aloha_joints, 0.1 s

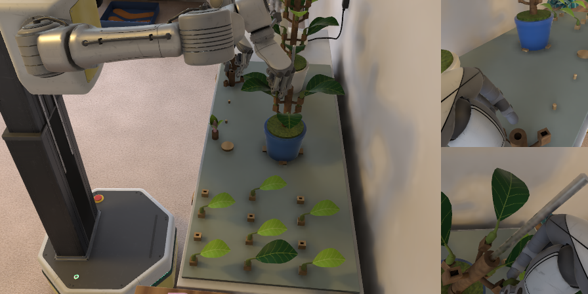R joints 98 38 -95 110 76 -99 142, 639 -88 251, -3 -3 -100, 61 -79 1, 2, tips 16 37 134, 17 63 136, 7 48 68, -11 46 60. L joints 44 79 -67 113 111 -31 -10, 515 287 72, -30 -36 -89, -77 64 0, 23, tips 14 -23 134, 17 -78 136, 7 -47 80, -11 -43 71. Torso joints 761. Base. Camera 509 -1104 998, -2 73 -68, 100 2 -1
[0.759, 1.376, -1.172, 1.974, 1.946, -0.540, -0.173, 0.22, 0.014, -0.023, 0.134, 0.017, -0.078, 0.136, 0.007, -0.047, 0.080, -0.011, -0.043, 0.071, 1.719, 0.668, -1.662, 1.912, 1.323, -1.729, 2.479, 0.02, 0.016, 0.037, 0.134, 0.017, 0.063, 0.136, 0.007, 0.048, 0.068, -0.011, 0.046, 0.060, 0.761, 0.000, 0.000, 0.000]

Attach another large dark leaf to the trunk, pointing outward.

[0.759, 1.376, -1.172, 1.974, 1.946, -0.540, -0.173, 0.22, 0.014, -0.023, 0.134, 0.017, -0.078, 0.136, 0.007, -0.047, 0.080, -0.011, -0.043, 0.070, 1.719, 0.667, -1.662, 1.911, 1.324, -1.729, 2.479, 0.10, 0.015, 0.030, 0.134, 0.016, 0.070, 0.136, 0.007, 0.048, 0.070, -0.011, 0.045, 0.063, 0.761, 0.000, 0.000, 0.000]
